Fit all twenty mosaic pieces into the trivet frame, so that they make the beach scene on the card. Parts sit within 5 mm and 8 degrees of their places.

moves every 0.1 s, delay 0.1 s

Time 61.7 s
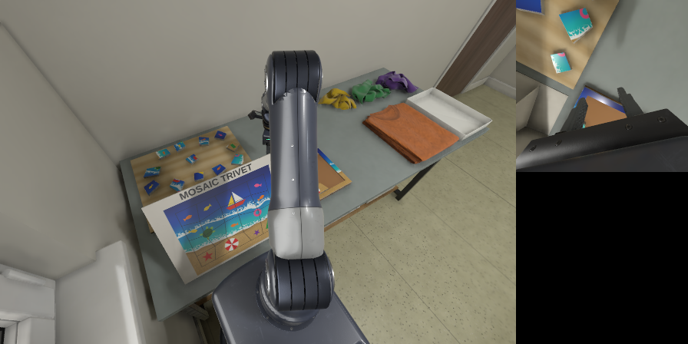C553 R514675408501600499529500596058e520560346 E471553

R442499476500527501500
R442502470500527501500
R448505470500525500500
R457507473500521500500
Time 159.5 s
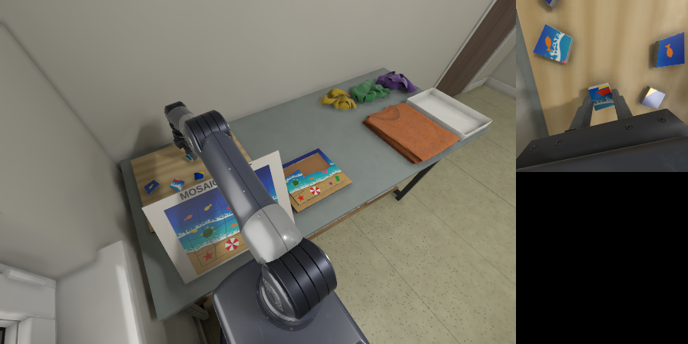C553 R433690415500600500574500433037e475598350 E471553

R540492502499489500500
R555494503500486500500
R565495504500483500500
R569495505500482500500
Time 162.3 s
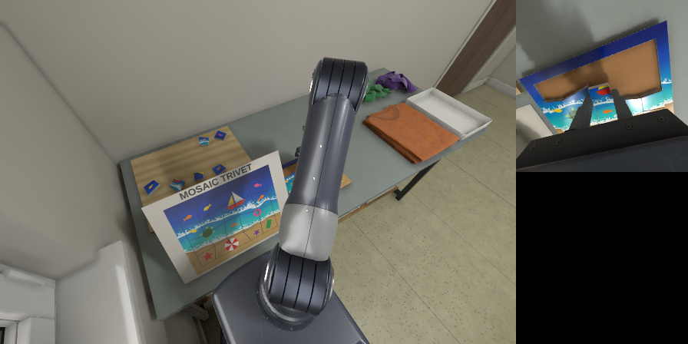C553 R555690396500600500589500545037e542564347 E471553

hold
hold
R500502499
R500505499
R500508500
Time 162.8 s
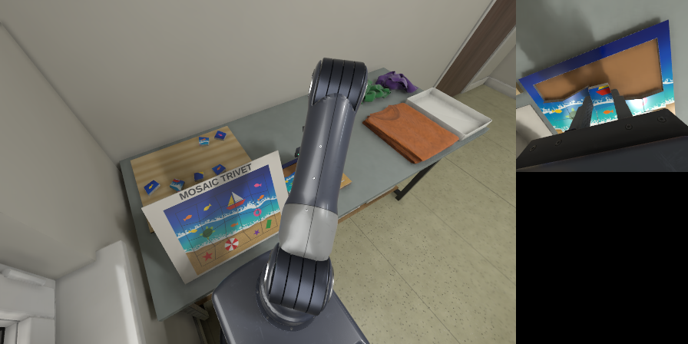C553 R555691396500600500589500545037e541565347 E471553

R500507499
R500505498
R499503496
hold
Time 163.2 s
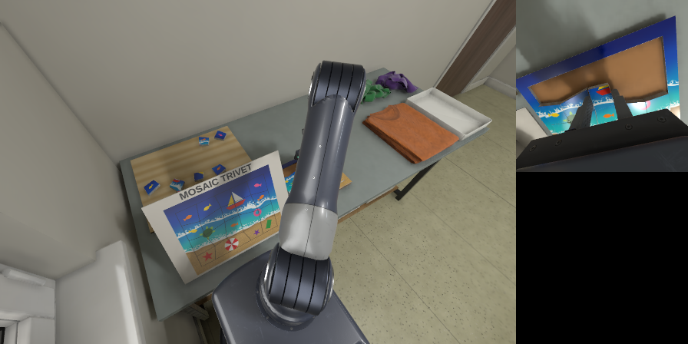C553 R555694396500600500589500545037e542567348 E471553

hold
R500500499
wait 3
R500500499500500500514
R500500499500500500504
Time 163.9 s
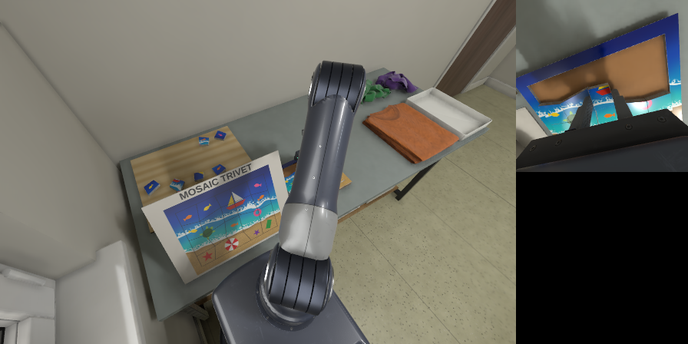C553 R555694395500600500589500545037e542567348 E471553

hold
hold
hold
hold
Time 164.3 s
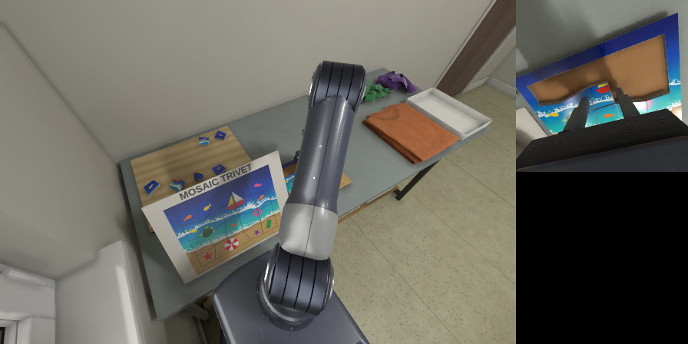C553 R555694395500600500589500545051e542567348 E471553

hold
hold
R500496500
R500488500
R498484501500500500521
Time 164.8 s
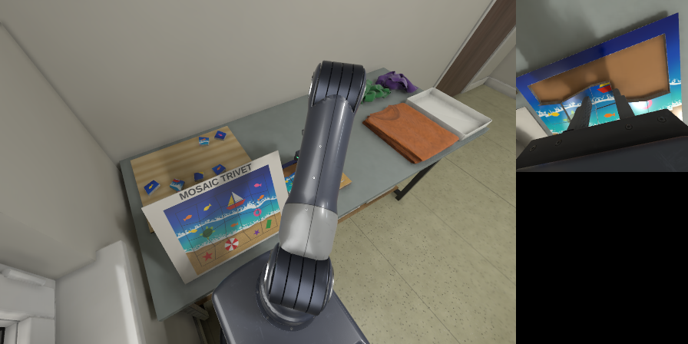C553 R555694395500600500589500545041e542567348 E471553

R496486502
R488491509500502500500
R475493519500505500500
R461495527500507500500
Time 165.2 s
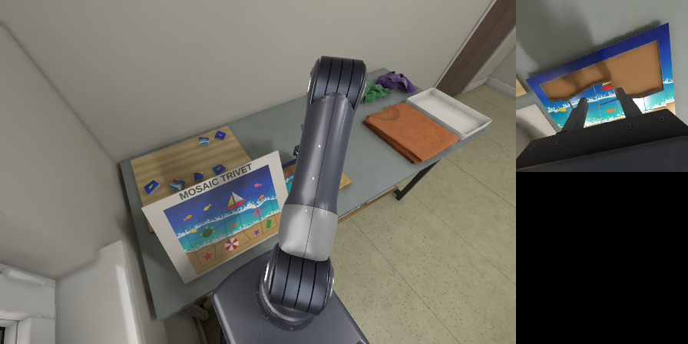C553 R552688397500600500590500544060e540564347 E471553

R449496531500508500500
R440497528500509500500
R435497520500510501500
R433498511501510501500
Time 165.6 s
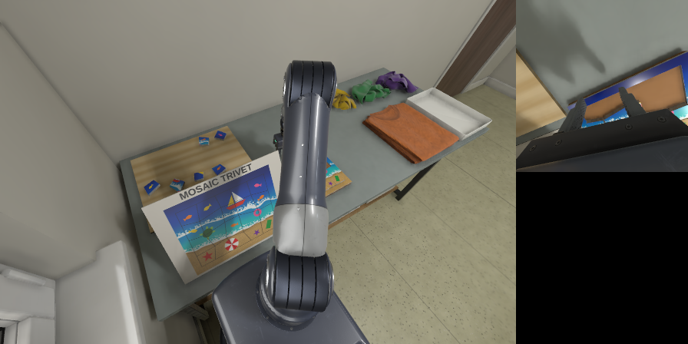C553 R531686410500600499595500532062e527568351 E471553

R431498502501510501500
R431498492500510501500
R432498484500510500500
R436498477500509500500
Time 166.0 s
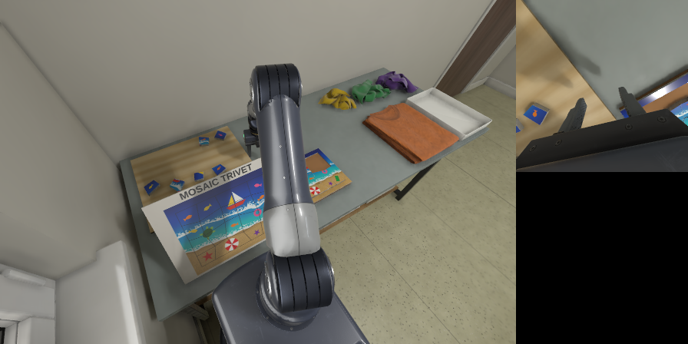C553 R501686412500600499598500517062e511569351 E471553

R436499472500510501500
R438500470500510501500
R438500468500510501500
R439500466500510501500
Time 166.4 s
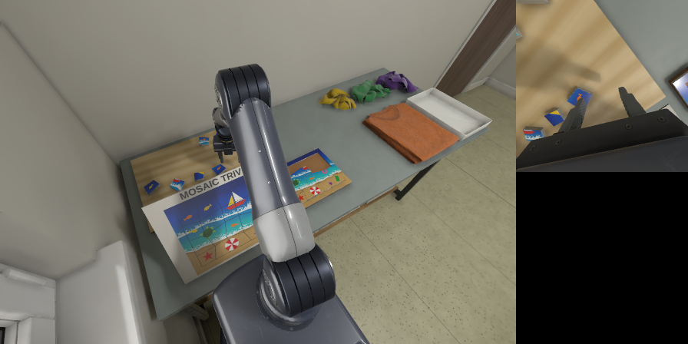C553 R473686401500600499600500503062e495568346 E471553

R440501467500510501500
R438502469500510501500
R438502472500509500500
R442502477500508500500
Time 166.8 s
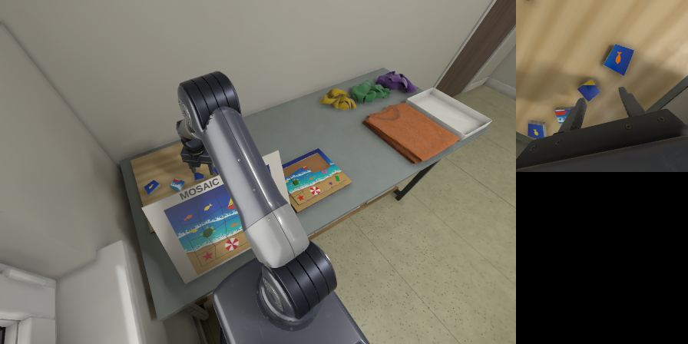C553 R446687387500600500599500487062e480568338 E471553

R451503484500507501500
R465504491500506501500
R480507495
R492506498500501501500
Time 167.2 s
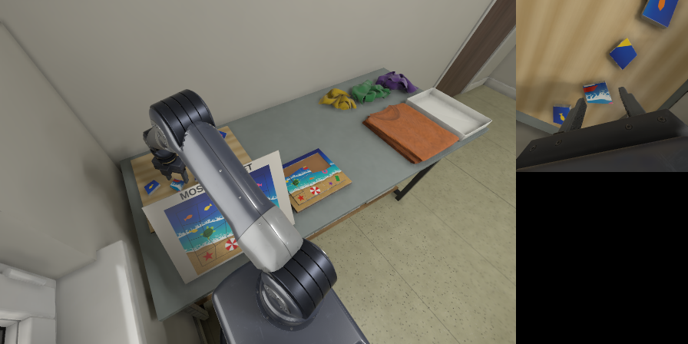C553 R424688380500600500597500476062e468575334 E471553

hold
hold
hold
hold
hold
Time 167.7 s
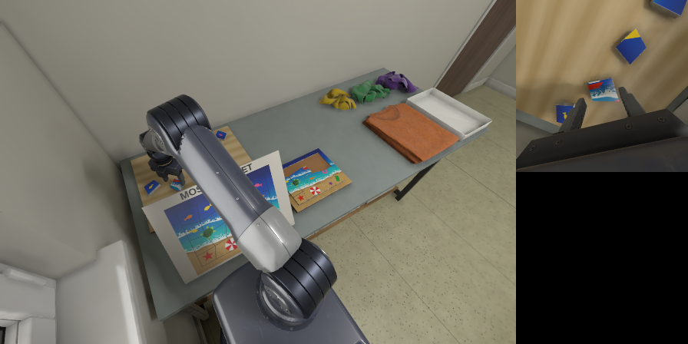C553 R421690380500600500597500475062e467577334 E471553

R502499500
hold
R502499500
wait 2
R501506500
R501513500
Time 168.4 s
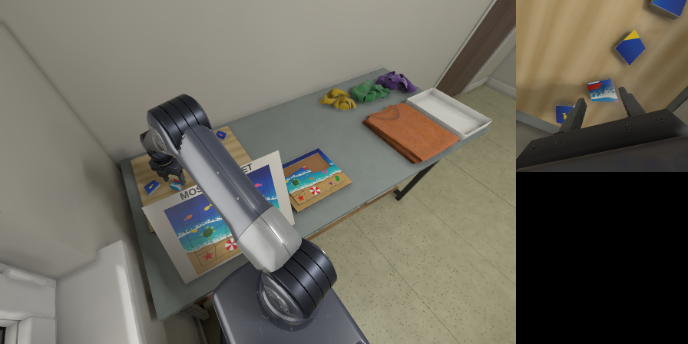C553 R422690380500600500597500475062e467576334 E471553

R502514499
R502509499
R501504499
R501501500
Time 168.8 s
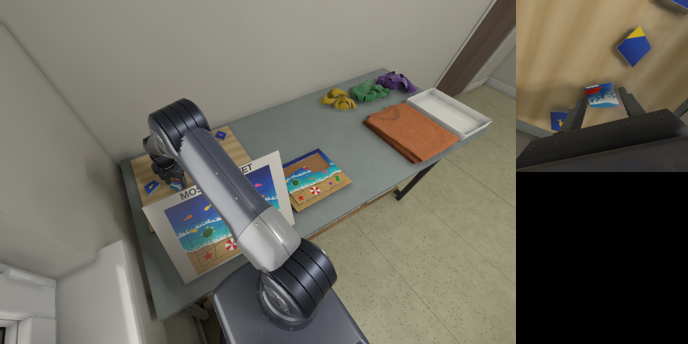C553 R422695380500600500597500475062e466580335 E471553

hold
R501499500500500500484
hold
hold
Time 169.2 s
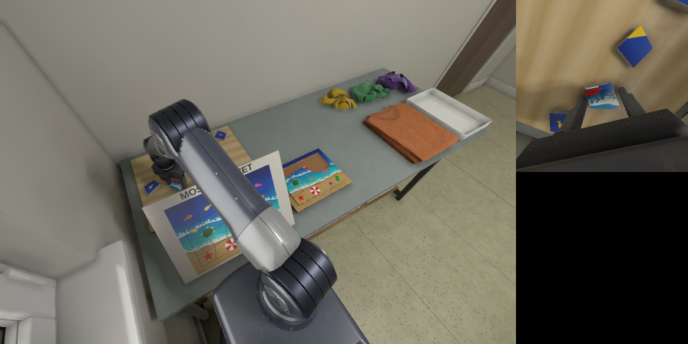C553 R422696380500600500597500475062e466580335 E471553

hold
R501498499
R501491499500500500494
R501485500
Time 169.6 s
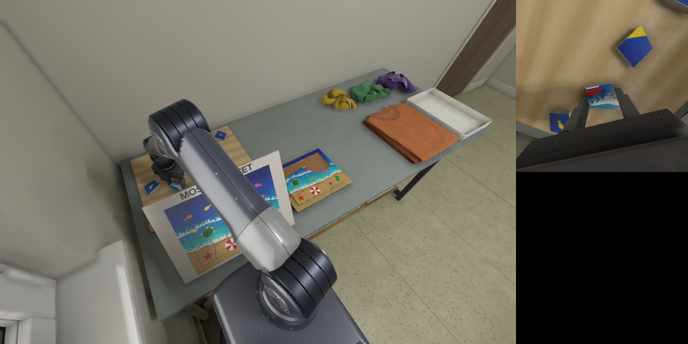C553 R422696380500600500597500475051e466580335 E471553

R501489500
hold
hold
R504495500
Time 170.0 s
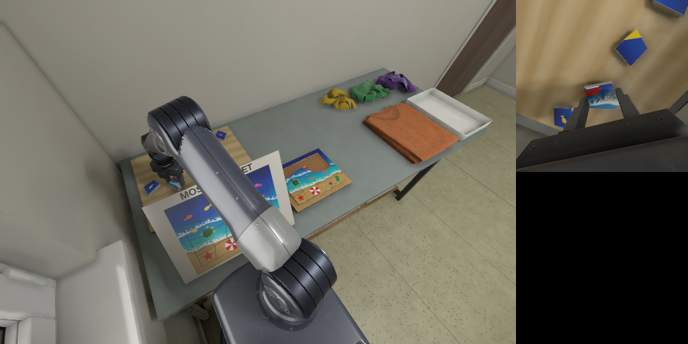C553 R422692380500600500597500475051e466578334 E471553

R510491502500499500500
R523491507500496500500
R536494513500494500500
R550494519500492500500
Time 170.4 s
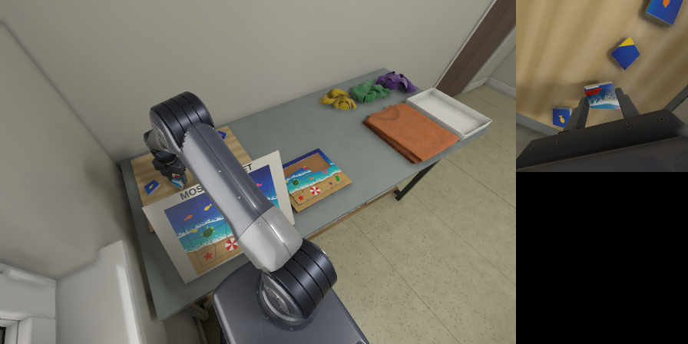C553 R427689381500600500598500478051e469575335 E471553

R557495522500491500500
R560496524500490500500
R562496526500490500500
R561496526500490499500
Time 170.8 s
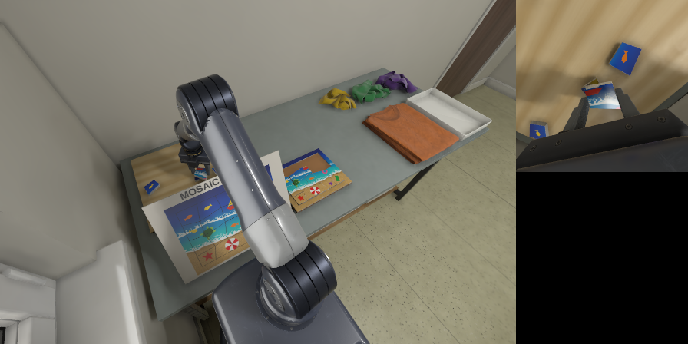C553 R450688391499600499600501492051e482569341 E471553

R561497525500490499500
R562497524501490500500
R562497523501490500500
R564498522500489499500
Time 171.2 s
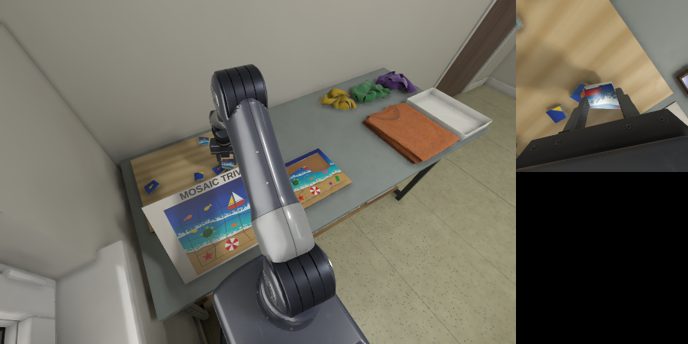C553 R477687401499600499600501507051e497567347 E471553

R564499519500489499500
R565499515500490499500
R565499511500490499500
R566499507500490500500
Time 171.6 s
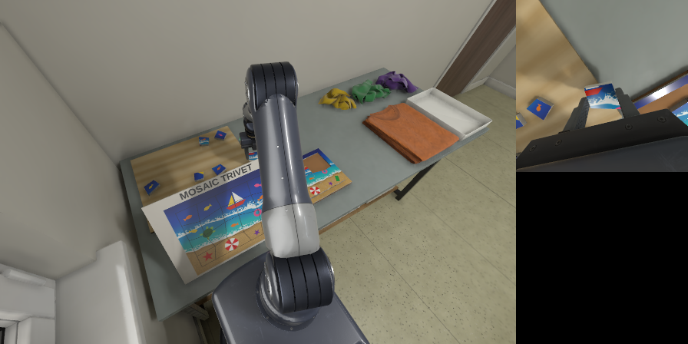C553 R504686410500600499597501523051e513568351 E471553

R565499503501490500500
R565500497501490499500
R566501492500489499500
R564501486500490500500
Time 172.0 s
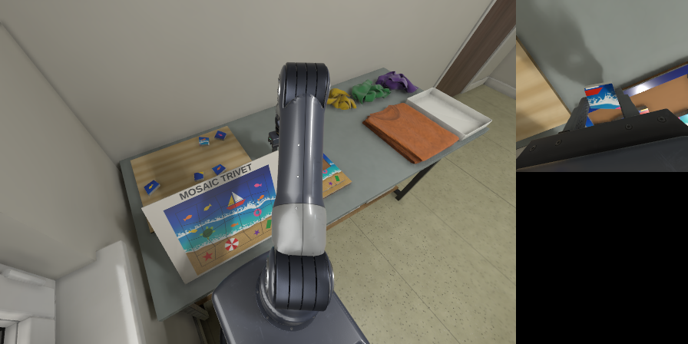C553 R533686411500600500593501538051e529569352 E471553

R560501481500490500500
R551502479500491499500
R540503482500493499500
R524505488500496499500
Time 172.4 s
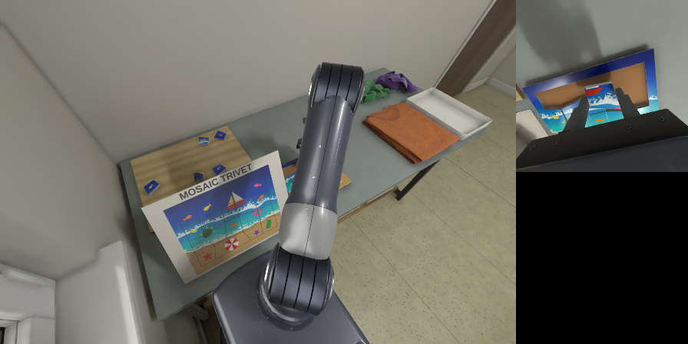C553 R559688404499600500586501551051e543568349 E471553

R512506493
R504504497
hold
hold
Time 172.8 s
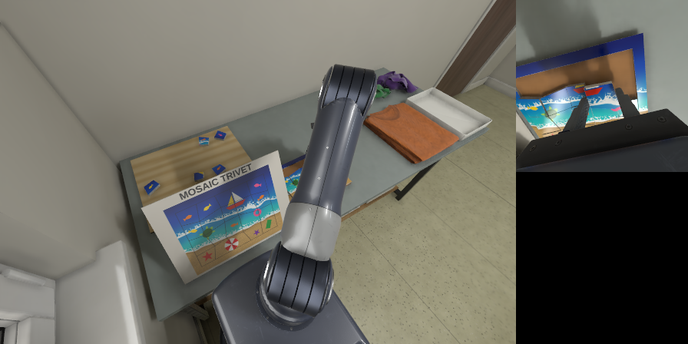C553 R566690401500600499584500554051e548569348 E471553

hold
R499499499500499500500
hold
R500502500
R500505500
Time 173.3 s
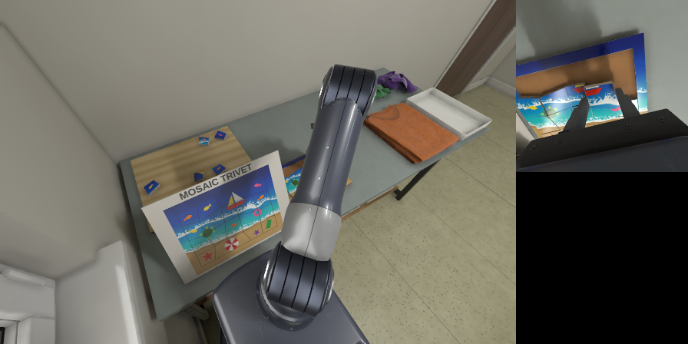C553 R566690401500600499583500555051e547569348 E471553

R500507499
R499507499
R498506498
R497503497
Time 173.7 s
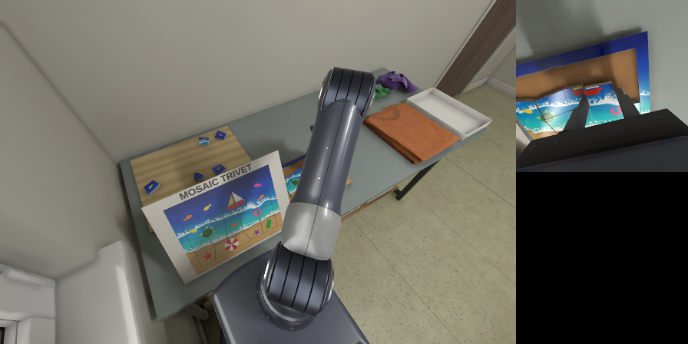C553 R566693401500600499583500555051e548571349 E471553

R498501497
hold
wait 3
R498499498
hold
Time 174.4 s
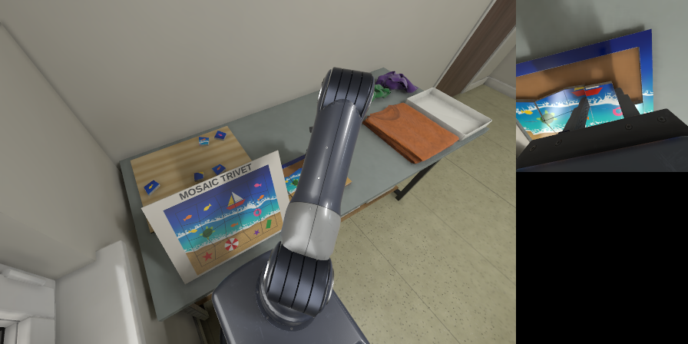C553 R565694400500600499584500555051e548571349 E471553

hold
hold
R500500499500500500514
R500500499500500500504
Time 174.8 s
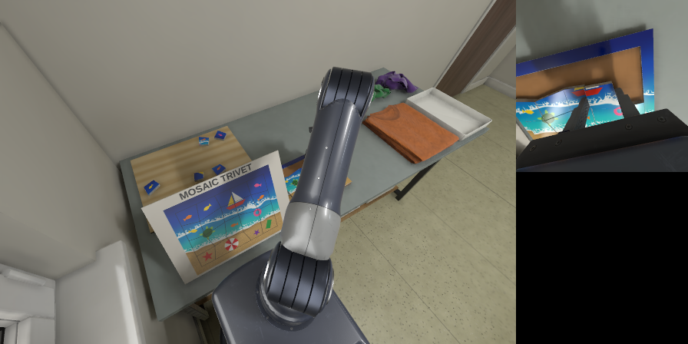C553 R565694400500600499583500555051e547570349 E471553

hold
hold
R500495499
R500488499
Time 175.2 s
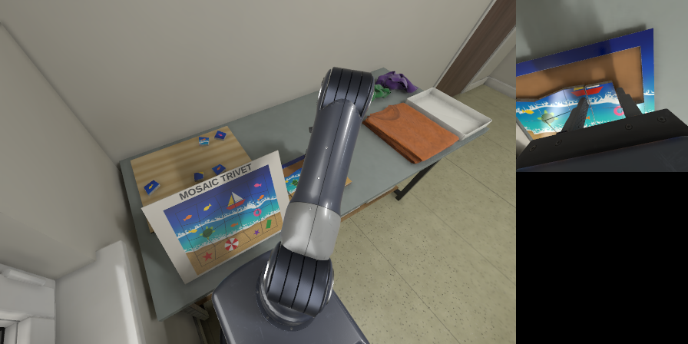C553 R565694400500600499583500555055e547571349 E471553

R498485500
R494487501500501500500
R484490505501502501505
R469493510502503502500
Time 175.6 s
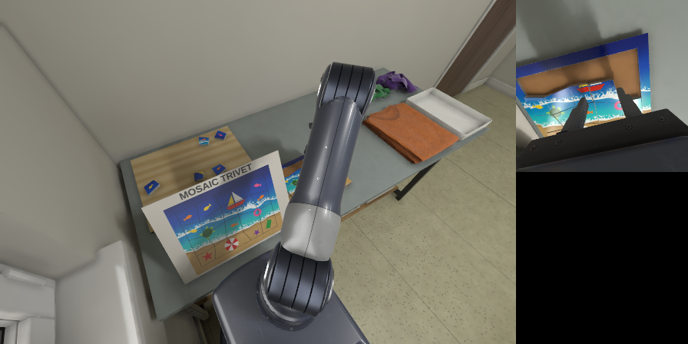C553 R563688400500600500584500554055e546567347 E471553

R454494515503505502500
R441495519504506502500
R434496522505507502505
R433497522505507503497
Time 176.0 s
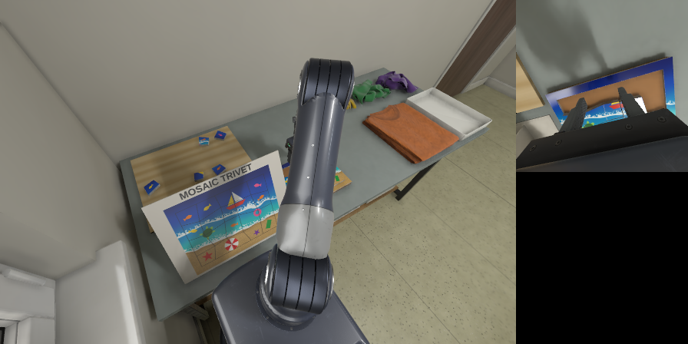C553 R542686408497600505588500548060e536565349 E471553

R434497522504506503500
R432498522504507503500
R431499522505507502500
R434499522505506502500
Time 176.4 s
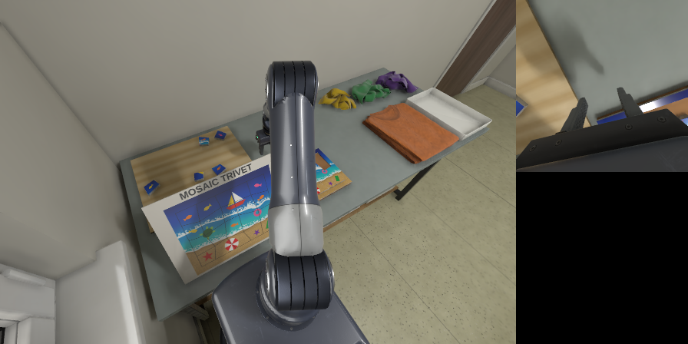C553 R512686418495599511593500538057e520567351 E471553

R434499522505506502500
R434500521505507502500
R433500521505507502500
R434501521505507502500
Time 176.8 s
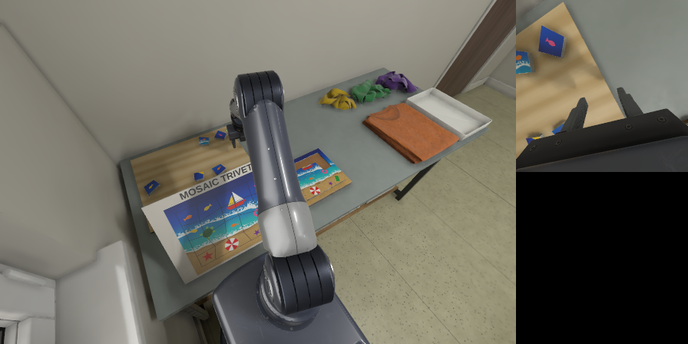C553 R483686428495598519596500528057e504574353 E471553

R435501521505506502500
R434502522506506502500
R440503520505506502500
R451503516504505501500
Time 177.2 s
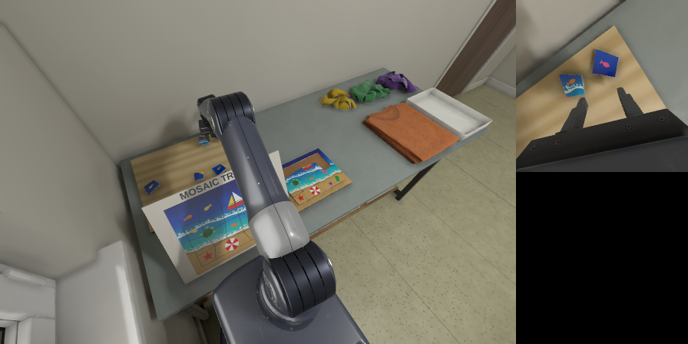C553 R454687438495596526598500519057e489588354 E471553

R464504512503504501500
R481507506502502501500
R493506502
hold
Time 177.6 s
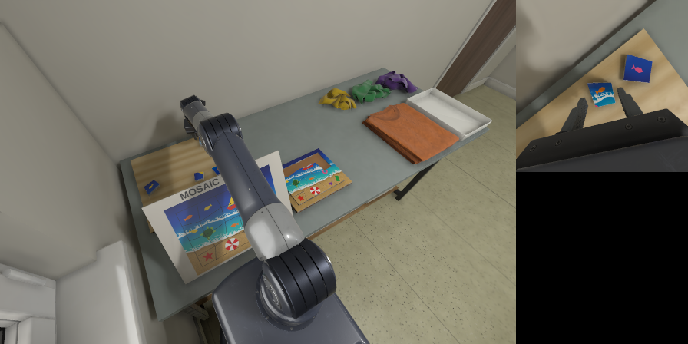C553 R441689442496595529599500514057e481603355 E471553

R500500500
hold
hold
R501505500499500500500
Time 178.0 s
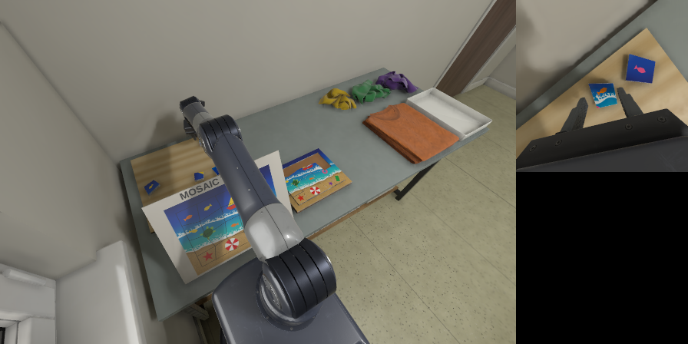C553 R440690442495595530599500514057e480605355 E471553

R501511500497500500500
R502515499
R502515499499500500500
R501510499
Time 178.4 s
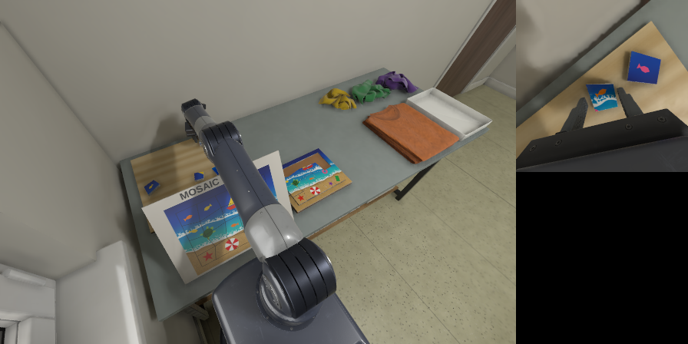C553 R440695442496596527599501514057e480611356 E471553

hold
hold
R501499499500500500484
hold
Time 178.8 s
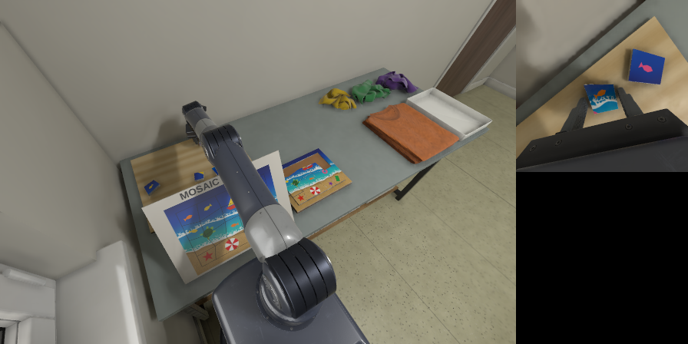C553 R440697443496596527599501514057e480613356 E471553

hold
hold
R500498500
R500491500500500500494
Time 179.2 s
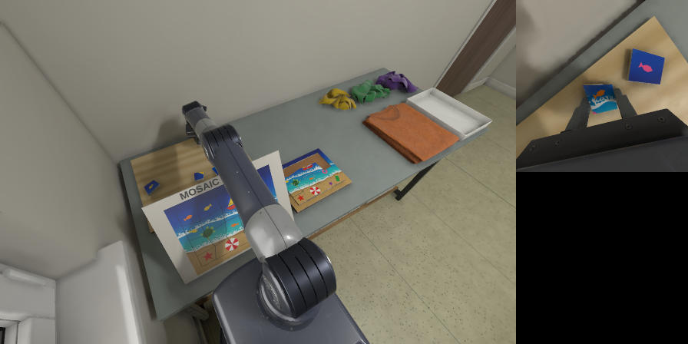C553 R440697442496596527599500514046e480613356 E471553

R501485499
R501488499
hold
hold
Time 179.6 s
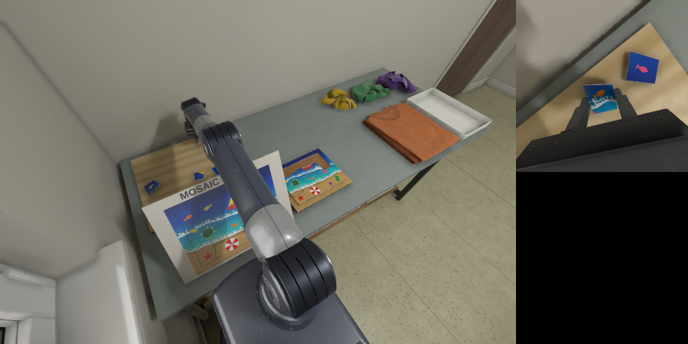C553 R440693443496596527599500514046e480610356 E471553

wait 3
R501498499
R502498499
hold
R501499500
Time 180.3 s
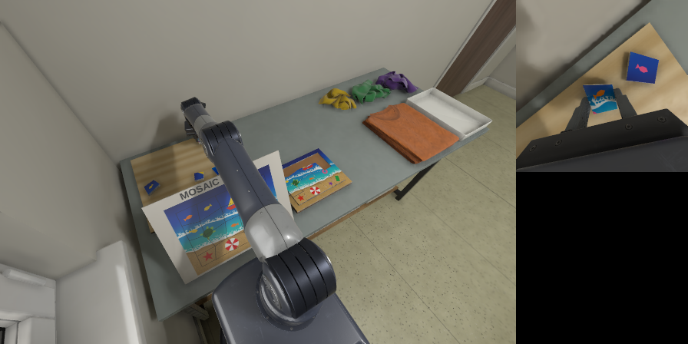C553 R440693442496596527599500514046e481610356 E471553

hold
hold
R505492497
R511486494
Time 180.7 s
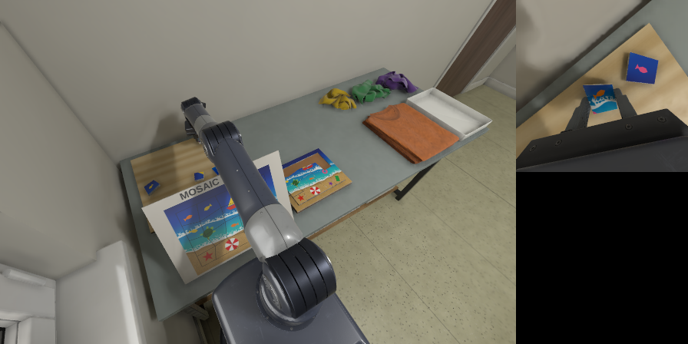C553 R441693443496596527599500514046e481610356 E471553

R525486488
R537492481
R544496477
R542501477
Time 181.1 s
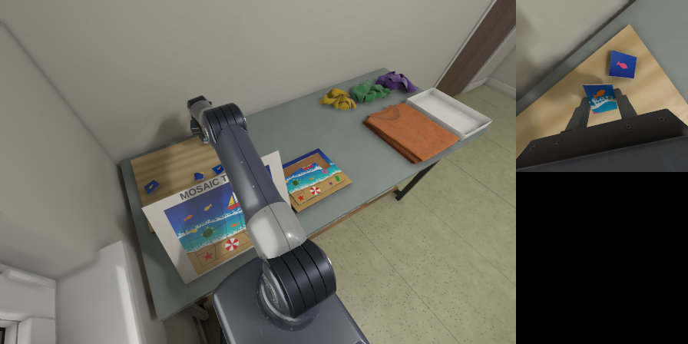C553 R450688438496596527599501514046e485593354 E471553

R529508484
R516513491
R507516496
R502514498
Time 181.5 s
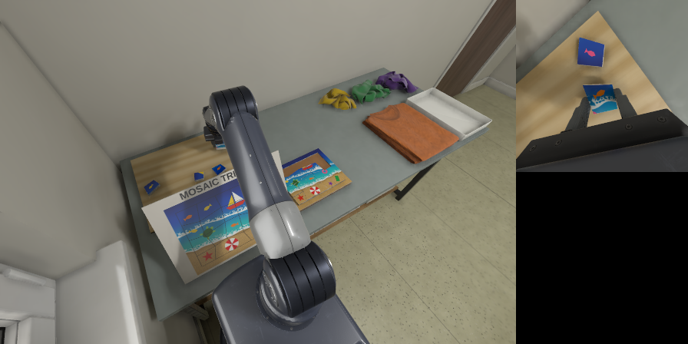C553 R462691431496596527599501514046e491584354 E471553

R501510499
R500507499
hold
hold
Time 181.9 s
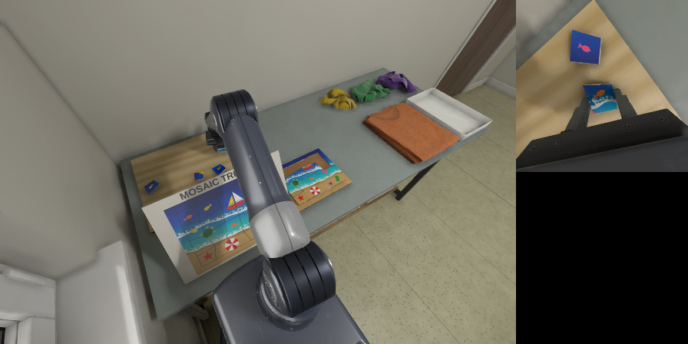C553 R463697431496596526599500514046e491587355 E471553

hold
hold
R501499500500500500514
R501499500500500500504
hold
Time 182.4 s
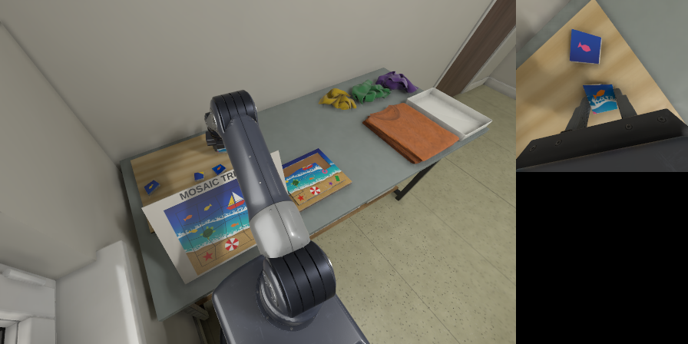C553 R463697431496596527599500514046e490587355 E471553

hold
R501495499
R501488499
R500485499499500500507
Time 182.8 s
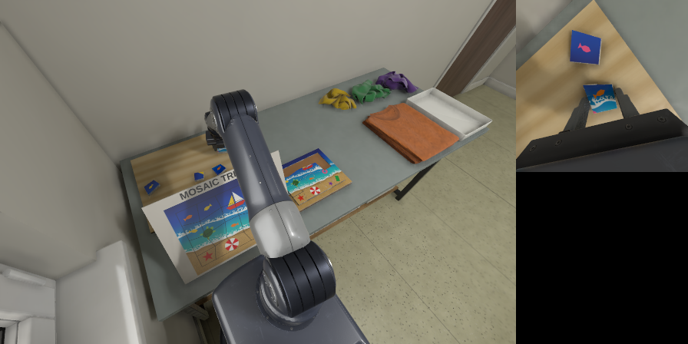C553 R463696431496596526599500514050e491586354 E471553

R500488500496500499500
R501492500490500498500
R501492501483500498500
R501493501483499498500
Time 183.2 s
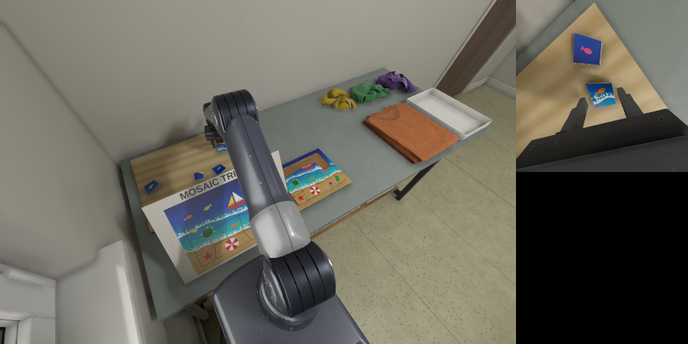C553 R463691431498599516599500514057e491586355 E471553

R501497499488499498500
R501499498493500499500
hold
hold
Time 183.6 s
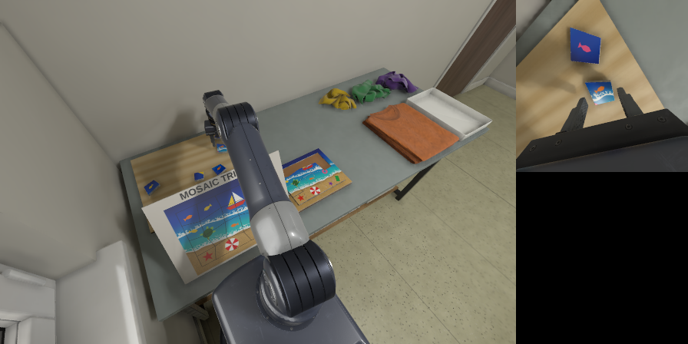C553 R464690431500600500599500514057e491597358 E471553

hold
R499507499
R499513499
R500514499
R500510499
